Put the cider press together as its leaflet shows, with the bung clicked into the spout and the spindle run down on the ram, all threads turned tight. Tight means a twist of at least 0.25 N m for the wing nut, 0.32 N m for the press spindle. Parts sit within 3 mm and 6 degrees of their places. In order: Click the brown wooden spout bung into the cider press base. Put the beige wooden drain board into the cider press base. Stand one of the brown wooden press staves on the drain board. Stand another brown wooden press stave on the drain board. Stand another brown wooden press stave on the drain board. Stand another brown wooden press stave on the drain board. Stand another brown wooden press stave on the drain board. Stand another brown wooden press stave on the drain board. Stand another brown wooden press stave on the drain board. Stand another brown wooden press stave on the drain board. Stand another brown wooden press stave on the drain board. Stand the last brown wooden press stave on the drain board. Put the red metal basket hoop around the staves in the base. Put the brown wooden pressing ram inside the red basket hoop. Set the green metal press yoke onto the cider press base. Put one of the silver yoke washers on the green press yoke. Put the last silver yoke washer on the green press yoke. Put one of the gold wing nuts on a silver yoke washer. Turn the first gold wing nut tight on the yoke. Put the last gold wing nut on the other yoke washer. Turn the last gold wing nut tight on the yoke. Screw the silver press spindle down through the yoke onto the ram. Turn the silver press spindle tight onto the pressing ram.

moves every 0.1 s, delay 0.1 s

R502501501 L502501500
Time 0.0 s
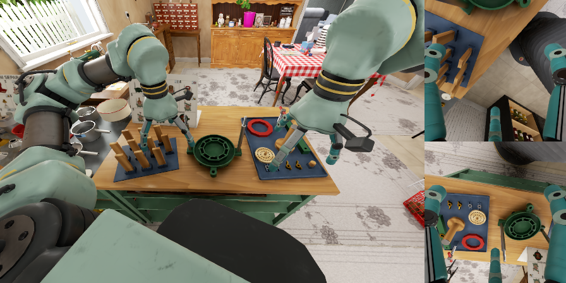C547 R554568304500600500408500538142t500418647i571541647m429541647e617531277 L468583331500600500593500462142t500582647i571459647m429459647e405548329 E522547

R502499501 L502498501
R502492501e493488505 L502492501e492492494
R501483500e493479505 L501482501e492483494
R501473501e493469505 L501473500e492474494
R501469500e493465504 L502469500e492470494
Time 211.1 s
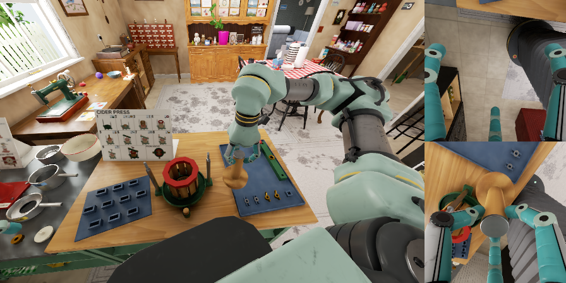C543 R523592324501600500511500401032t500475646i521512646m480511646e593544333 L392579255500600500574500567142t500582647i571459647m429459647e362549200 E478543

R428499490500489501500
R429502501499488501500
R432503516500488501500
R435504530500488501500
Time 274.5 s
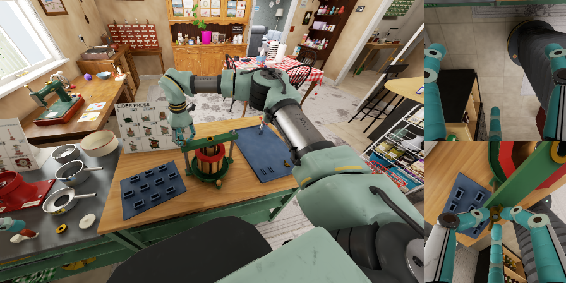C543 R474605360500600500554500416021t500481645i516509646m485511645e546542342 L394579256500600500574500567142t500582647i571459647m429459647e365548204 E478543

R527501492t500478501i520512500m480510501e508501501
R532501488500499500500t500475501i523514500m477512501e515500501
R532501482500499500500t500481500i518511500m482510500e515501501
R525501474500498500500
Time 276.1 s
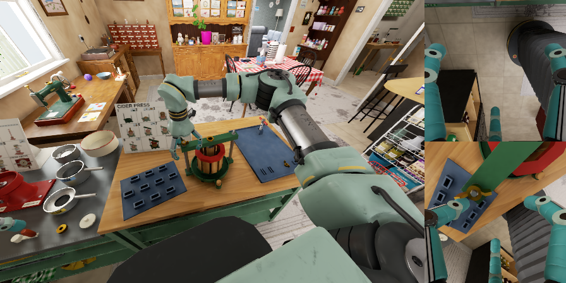C543 R476605350501600500559499419089t500450646i547527647m454527646e550543343 L394579257500600500574500567142t500582647i571459647m429459647e365548205 E478543

R526501512501498501500t500495500
R528501501500499500500t500496500
R527501492500499500500
R521501483t500501500
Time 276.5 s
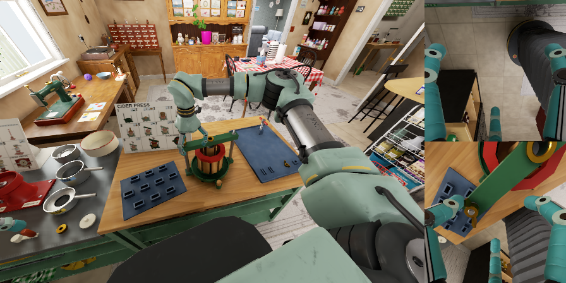C543 R483605355500600501561501420094t500443646i547527647m454527646e557543343 L394579257500600500574500567142t500582647i571459647m429459647e365548205 E478543

R514501477500499500500
R504501475t500504500
R494501475t500506500
R485501481499498500500t500507501
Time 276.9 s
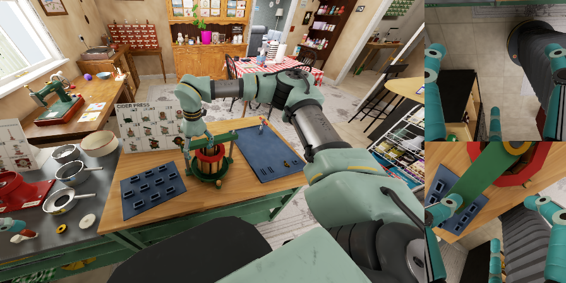C543 R487606349500600501561501421095t500440646i547527647m454527646e562543343 L394579256500600500574500567142t500582647i571459647m429459647e365548204 E478543

R479501487t500507501
R476501498500497500500t500505500
R477501507t500502500
R483501517500498500500t500499500
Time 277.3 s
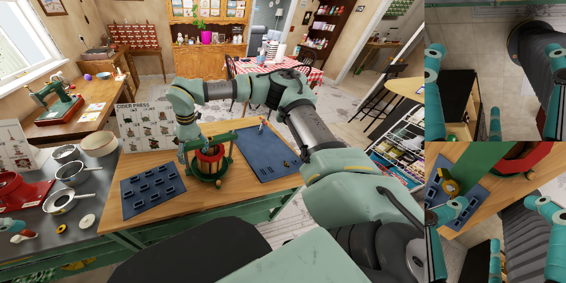C543 R481606345500600500562500422089t500450647i547527647m454527646e556543343 L394579256500600500574500567142t500582647i571459647m429459647e365548204 E478543

R491501523500498500500t500497500
R501501525t500495500
R509501524t500493500
R511501517t500493500
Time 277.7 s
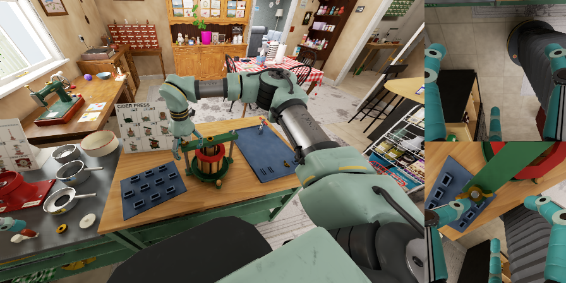C543 R477606351500600500564500423088t500451647i547527647m454527646e551543343 L394579257500600500574500567142t500582647i571459647m429459647e365548205 E478543

R509501510t500494500
R505501504500500500500t500496500
hold
hold
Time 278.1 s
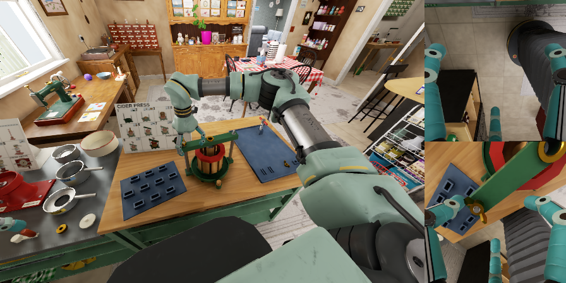C543 R479606355500600500564500424093t500445647i547527647m454527646e553542343 L394579257500600500574500567142t500582647i571459647m429459647e365548205 E478543

hold
R511501501500499500500t500501500
R520501501t500502500
R527501498
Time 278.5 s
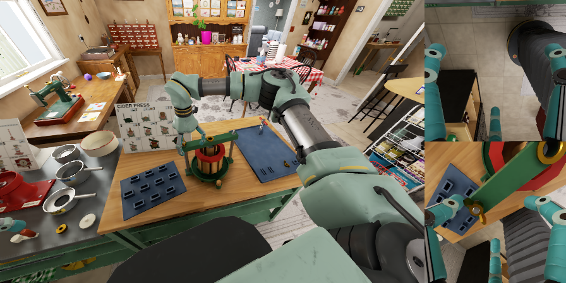C543 R480606356500600500565500424094t500443647i547527647m454527646e553542343 L394579257500600500574500567142t500582647i571459647m429459647e365548205 E478543

R527501491500499501500t500503499
R521501483t500504499
R514501477500498500500
R503501475t500505500
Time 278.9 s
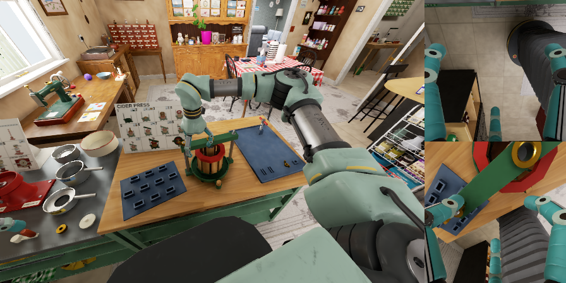C543 R487606353500600500566501425094t500443646i547527647m454527646e561542343 L394579256500600500574500567142t500582647i571459647m429459647e365548204 E478543

R494501475t500505500
R484501481500498500500t500506501
R479501488
R477501498
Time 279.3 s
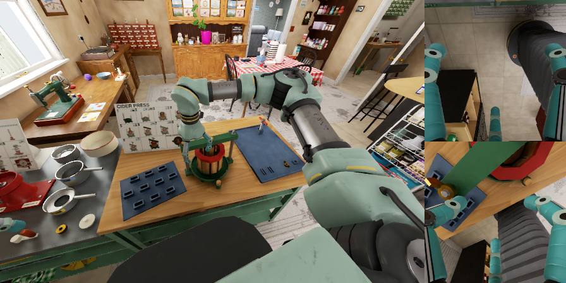C543 R485606346500600500567500426090t500448646i547527647m454527646e560542343 L394579256500600500574500567142t500582647i571459647m429459647e365548204 E478543

R478501508500498500500
R484501517t500498500
R491501523500498500500t500496500
R501501525500498501500t500494500
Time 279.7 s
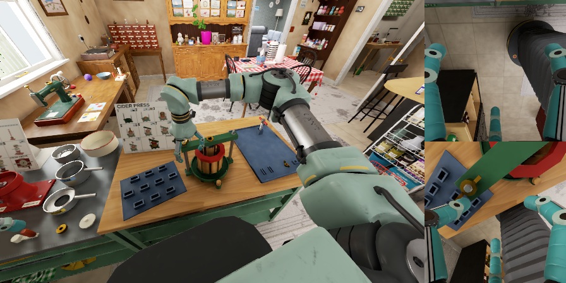C543 R478606348501600500568500427088t500452647i547527647m454527646e553542343 L394579257500600500574500567142t500582647i571459647m429459647e365548205 E478543

R510501525t500493500
R520501520500499501500t500493500
R526501513500499500500t500494500
R529501502
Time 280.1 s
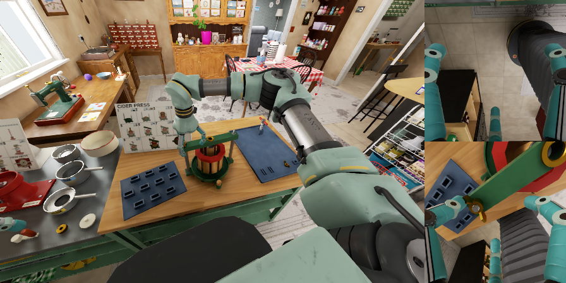C543 R481606356500600500570500429092t500445647i547527647m454527646e554542343 L394579257500600500574500567142t500582647i571459647m429459647e365548205 E478543

R527501492500499500500
R521501483500499500500t500501500
R514501477t500503500
R504501475500499500500t500505500
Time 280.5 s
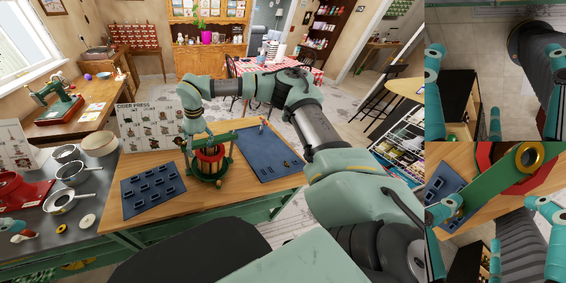C543 R488606353500600500571500430096t500440646i547527647m454527646e561542343 L394579256500600500574500567142t500582647i571459647m429459647e365548204 E478543

R495501475t500506500
R485501481500498500500t500507500
R479501487t500507500
R476501497500497500500
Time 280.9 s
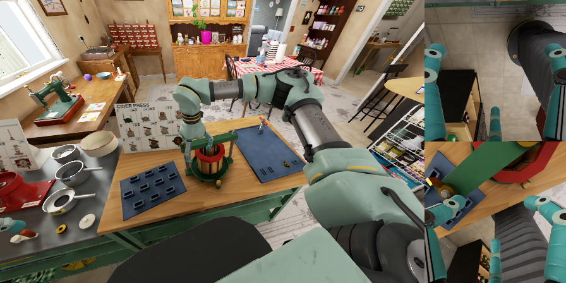C543 R486606347500600501571500430091t500446646i547527647m454527646e561542343 L394579256500600500574500567142t500582647i571459647m429459647e365548204 E478543

R477501507
R482501517500498500500
R490501523500498500500t500497500
R501501526t500495500
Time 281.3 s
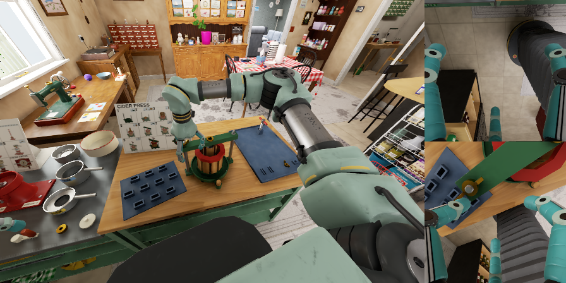C543 R479606349500600500573500432088t500452646i547527647m454527646e553542343 L394579257500600500574500567142t500582647i571459647m429459647e365548205 E478543

R508501525t500493500
R506501521500499501500t500493500
R498502516
R487504508t500496500
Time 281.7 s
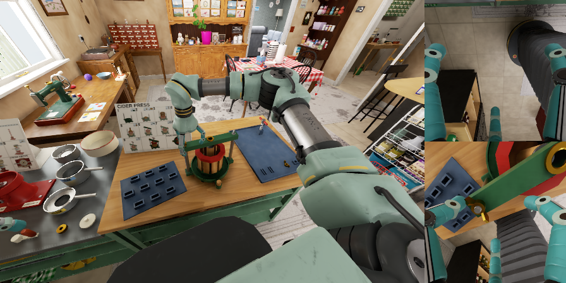C543 R479606357500600500574500433092t500445646i547527647m454527646e553542343 L394579257500600500574500567142t500582647i571459647m429459647e365548205 E478543

R480505501t500500501
R483504497t500502500
hold
hold
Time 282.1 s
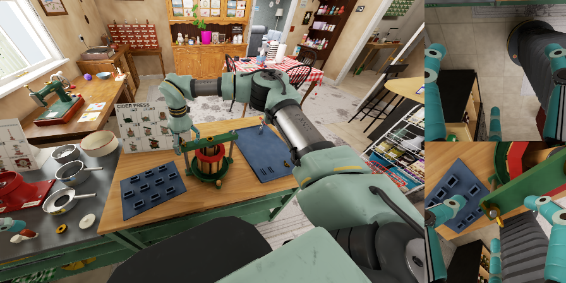C543 R473608358500600500574500433092t500445647i547527647m454527646e547543343 L394579256500600500574500567142t500582647i571459647m429459647e365548204 E478543

hold
hold
hold
R502502500500504500500t500508500i493496500m507495500
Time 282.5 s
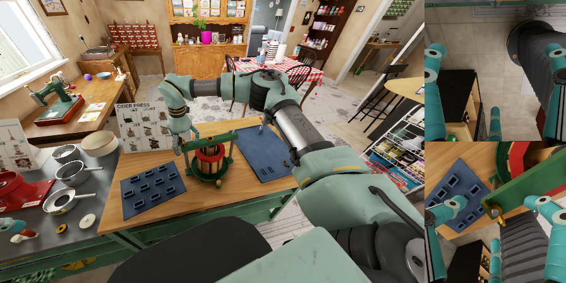C543 R473608358500600500574500433092t500446646i547527647m454527646e546543343 L394579256500600500574500567142t500582647i571459647m429459647e365548205 E478543

R502503501500508500500t500512500i490494500m511493500
R502502501500511500500t500512500i490494500m510494500
R502502500500511500500t500512500i490494500m510494500
R502501500500508500500t500511500i490494500m510494500
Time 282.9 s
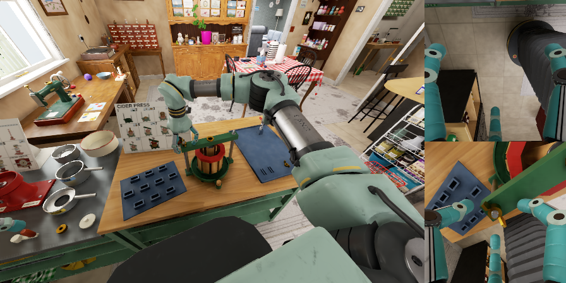C543 R473608358500600500569500427068t500458646i537522647m464521646e546543343 L394579257500600500574500567142t500582647i571459647m429459647e365548204 E478543

Rt500512500i490494500m510494500
Rt500512500i489494500m510494500
Rt500505500i495497500m504498500
Rt500507497i489494496m510494496
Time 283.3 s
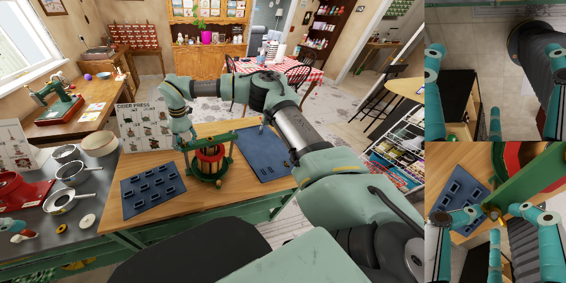C543 R473608358500600500564500424040t500474646i525515647m476514647e546544343 L394579256500600500574500567142t500582647i571459647m429459647e365548204 E478543

R502500499500503500500t500503500i497498500m503499500
R500500500500520500500i497498501m502499501
R499500501500540500500t500503499i495497498m505497498e477509498
R498501502500556500500t500516493i480488489m520488489
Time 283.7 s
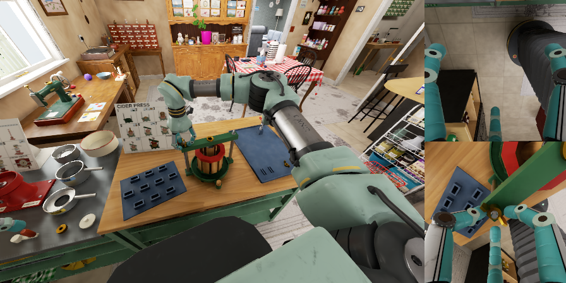C543 R473608358500600500556500417030t500477646i520511646m480512646e546544343 L394579256500600500574500567142t500582647i571459647m429459647e365548204 E478543

R498502504501562500500t500503499i496497498m504498499
R499501505501564500500t500506499i491495497m504497499
R499501505501564501500t500500501i498497500m494503504
R500501505500565501500t500499500i497498499m496502502
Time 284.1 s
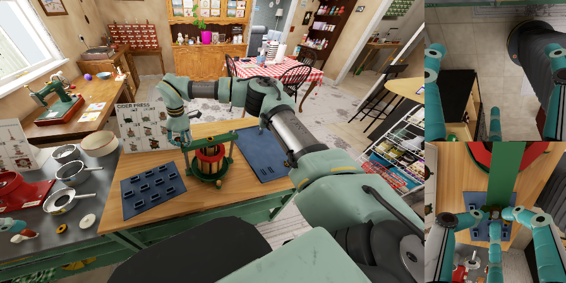C543 R472608360500600500490500400017t500482645i516510645m489506642e544548343 L394579256500600500574500567142t500582647i571459647m429459647e365548204 E478543

R501502506500563501500t500498500m495503502
R502502506500555500500i496500499
R503502505500545500500i495501499m497502501
R504502503500535500500t500497501
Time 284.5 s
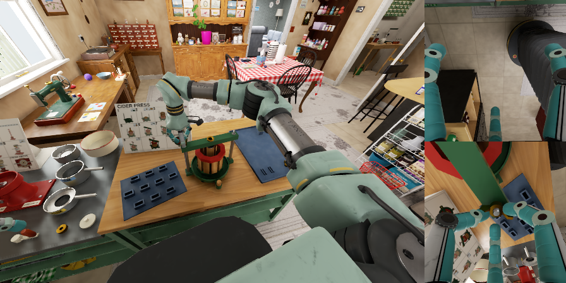C543 R471608362500600500430500428025t500482644i524508646m485509644e543551343 L395579257500600500574500567142t500582647i571459647m429459647e366548205 E478543

R505502501500527500500t500498501i489501498m500501500
R505502500500518500500t500499500i486501497m502499499
Rt500499500i484500496m503498498
Rm503498499
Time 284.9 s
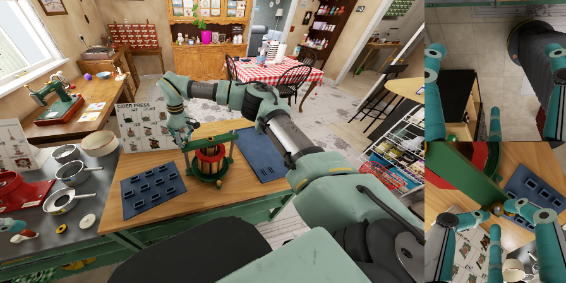C543 R471608363500600500413500451026t500484644i528506647m485509644e543552343 L395579256500600500574500567142t500582647i571459647m429459647e366548204 E478543

R504502497
Rt500499501
hold
R504502497501494500500t500497501i487497497m499501501
R504502497501481500500t500492502i493500498m494504502
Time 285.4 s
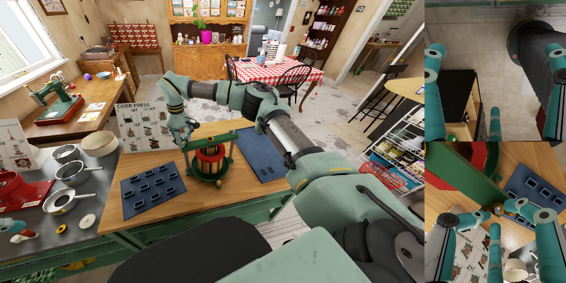C543 R471608363500600500412500452024t500484644i528506647m487508643e543552343 L395579256500600500574500567142t500582647i571459647m429459647e366548204 E478543

R504502497501476500500t500487502i499504499m488507502
R504502498500482500500t500486503i502505500m488507503
R505500500500494500500t500486503i503507501m492505502
R505495500500504501500t500489502i500508501m496502501
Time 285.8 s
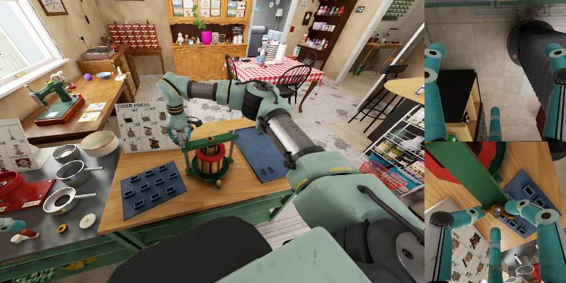C543 R471608363501600500425501434040t500473646i528510646m476514646e543551343 L395579256500600500574500567142t500582647i571459647m429459647e366548205 E478543

R509488498500508501500i499505500
R516481495500509501500t500500499
R532478490500501500500t500503500
R549478485500488500500t500503500
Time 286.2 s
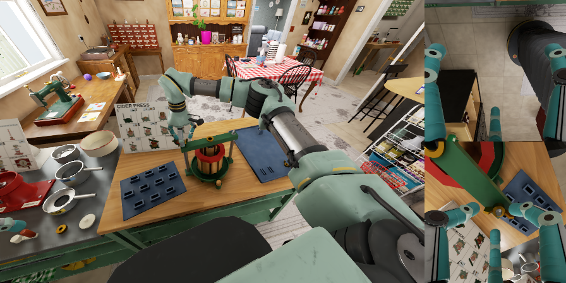C543 R474604362500600500420500440048t500467647i527516647m473515647e545549343 L394579256500600500574500567142t500582647i571459647m429459647e365548204 E478543

R565481483500475500500
R576485483500465500500
R581489487500460499500
R583493492499458499500
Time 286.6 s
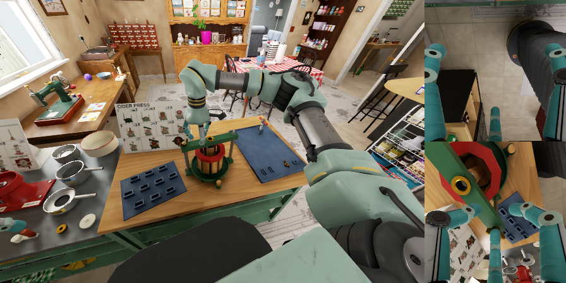C543 R494598357499600501439500421046t500469647i527516647m473515647e564544343 L394579256500600500574500567142t500582647i571459647m429459647e365548204 E478543

R583496498499457499500
R583499503499457499500
R583502506499457499500
R583505508500457499500
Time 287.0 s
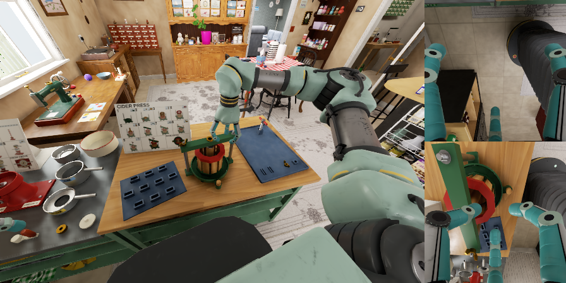C543 R521596356500600500483500401046t500469647i527516647m473515647e590541337 L394579257500600500574500567142t500582647i571459647m429459647e365548204 E478543

R581512509500457500500
R577522511500457500500
R573533513500457500500
R568542515500457499500
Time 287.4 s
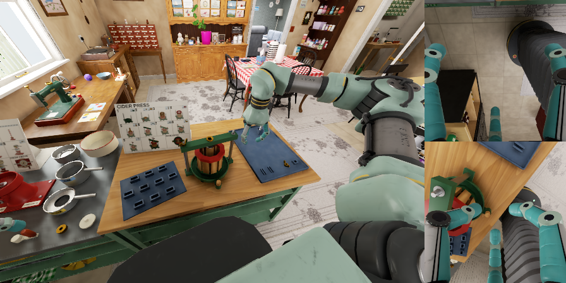C543 R547600359499600500532501405046t500469647i527516647m473515647e610543326 L394579257500600500574500567142t500582647i571459647m429459647e365548204 E478543

R566548516500457499500
R565551516500457499500
R566552516500457500500
R566552516500456500500
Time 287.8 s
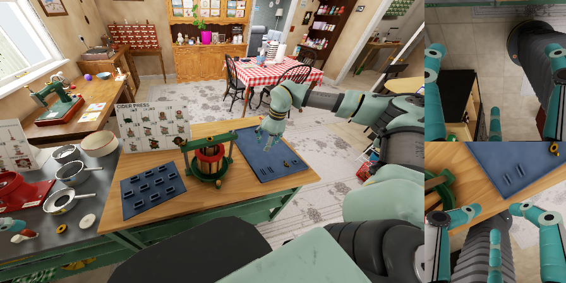C543 R568616364500600500572500431046t500469647i527516647m473515647e621549317 L394579257500600500574500567142t500582647i571459647m429459647e365548204 E478543

R566552516500456500500
R565552516501457500500
R565552516501457500500
R565552517501457500500
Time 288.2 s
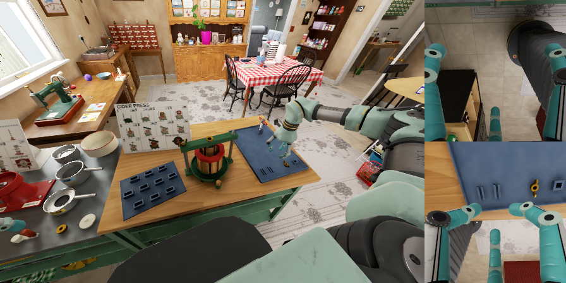C543 R587630369500600500595500468046t500469647i527516647m473515647e626555312 L394579257500600500574500567142t500582647i571459647m429459647e364548204 E478543

R562550516500459500500
R555548514500464500500
R543541511501472500500
R530531508501481499500
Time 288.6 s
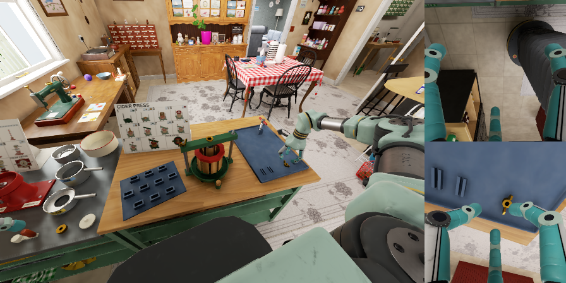C543 R609648375500600500598501518046t500469647i527516647m473515647e625560313 L394579257500600500574500567142t500582647i571459647m429459647e364548204 E478543

R517520505501489499500
hold
R504505501500498500500
hold
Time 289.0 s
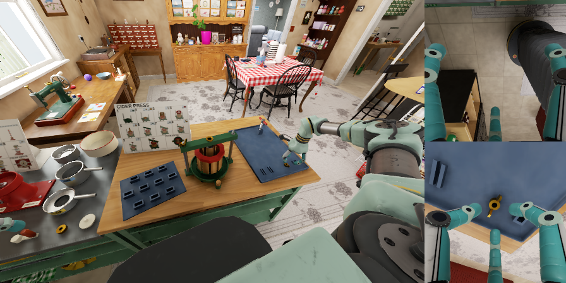C543 R614654376500600500595499531046t500469647i527516647m473515647e623564315 L394579257500600500574500567142t500582647i571459647m429459647e364548204 E478543

hold
hold
R501506502
R501510502
R500517502
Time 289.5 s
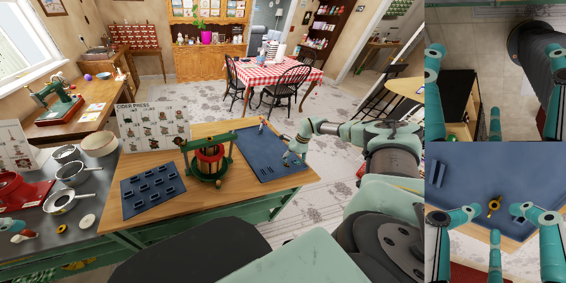C543 R614655376500600500595500531046t500469647i527516647m473515647e622564315 L394579257500600500574500567142t500582647i571459647m429459647e364548204 E478543

R499521502
R499524502
R501523502
R502520501
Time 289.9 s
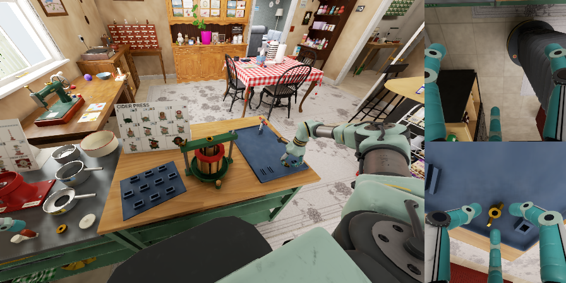C543 R614661376500600500595499531046t500469647i527516647m473515647e620567317 L394579257500600500574500567142t500582647i571459647m429459647e364548204 E478543

R502515501
hold
hold
R502504501
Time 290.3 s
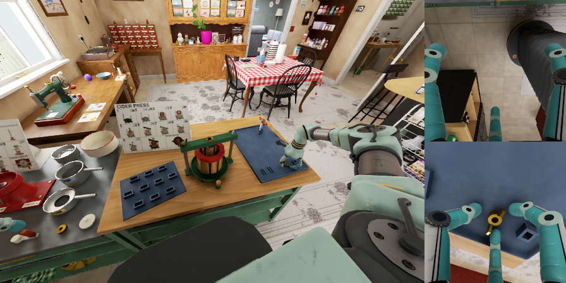C543 R614665376500600500595499531046t500469647i527516647m473516647e619570318 L394579257500600500574500567142t500582647i571459647m429459647e364548204 E478543

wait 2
Rt500509500i493496500m508495500
Rt500513500i490494500m511494500
Rt500513500i490494500m511493500
Rt500506500i490494500m509494500
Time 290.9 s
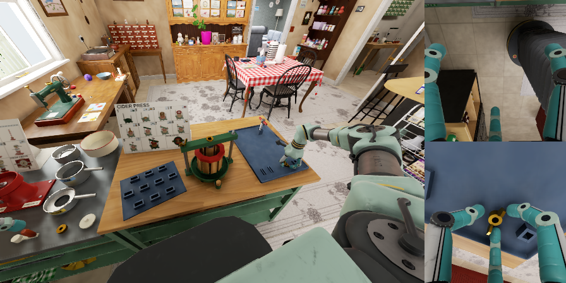C543 R614665377500600500595500531033t500476647i522513647m478513647e619570319 L394579257500600500574500567142t500582647i571459647m429459647e365548204 E478543

Rt500505500i495497500m505497500
Rt500502499i499499499m502499499
Rt500506497i496498497m506497496
Rt500509496i492495495m510494494
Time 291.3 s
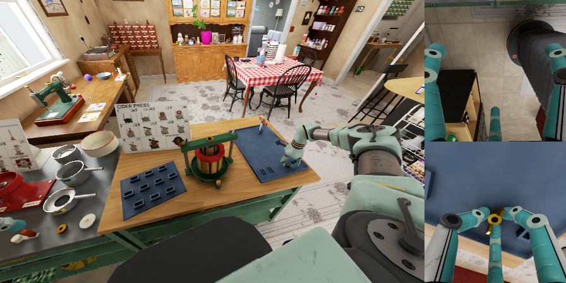C543 R614665377500600500595500531019t500482647i515509647m485509647e619570319 L394579257500600500574500567142t500582647i571459647m429459647e365548205 E478543

Rt500511495i489493494m511492493
Rt500510496
R503501501i491494495m510492495
R503497501
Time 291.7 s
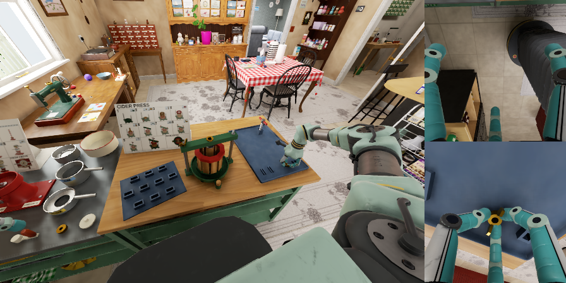C543 R613665377500600500595500531016t500484646i513508645m487509645e619570318 L394579257500600500574500567142t500582647i571459647m429459647e365548204 E478543

R499486501
R491472501
R480458501e511470494
R469447502500499500500e509466495
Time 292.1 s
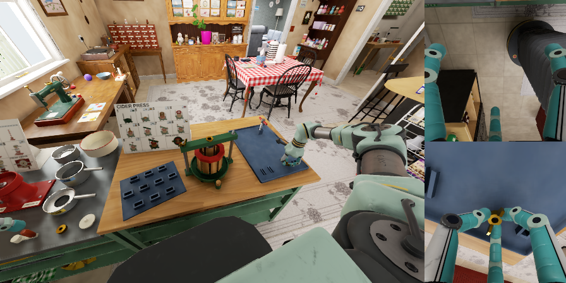C543 R612661376500600500595500531016t500484646i513508645m487509646e620568317 L394579257500600500574500567142t500582647i571459647m429459647e364548204 E478543

R461441502
R456437503500498500500
R454436503
R453436503499498501500t500510495m509491494
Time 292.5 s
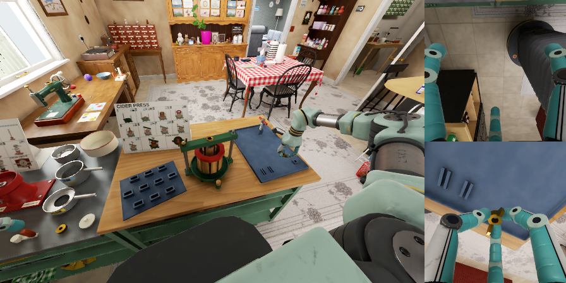C543 R600642377500600501595499532016t500484646i513508645m487509646e623558316 L394579257500600500574500567142t500582647i571459647m429459647e364548204 E478543

R453436502
R452436502499498500500
R450440503
R446447503500498500500
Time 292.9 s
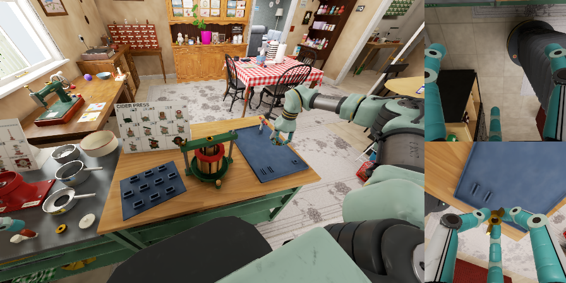C543 R584620378500600500594500534016t500484646i513508645m486508646e620550317 L394579257500600500574500567142t500582647i571459647m429459647e364548204 E478543

R440460503
R433474503500498500500
R427484504499498500500e447480533
R424488504e441481533
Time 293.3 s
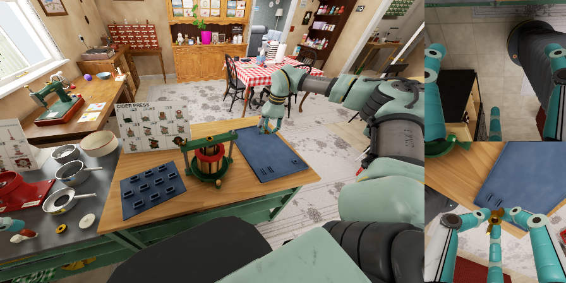C543 R565605379500600501593499536016t500484646i513508645m486508646e612542324 L394579257500600500574500567142t500582647i571459647m429459647e365548204 E478543

R427487504499498501500e439482530
R434485503
R448487502
R464491500i492494496m509491494
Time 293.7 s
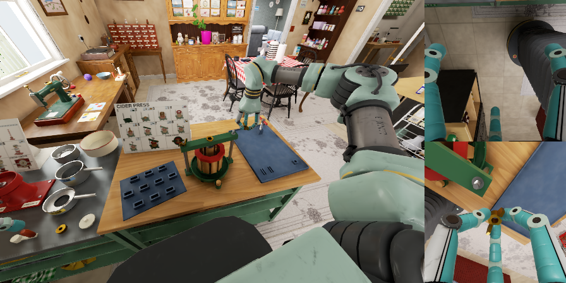C543 R541600380501600500593500538016t500484646i513508645m486508646e596537333 L394579256500600500574500567142t500582647i571459647m429459647e365548204 E478543

R481496500
R492499500
hold
hold
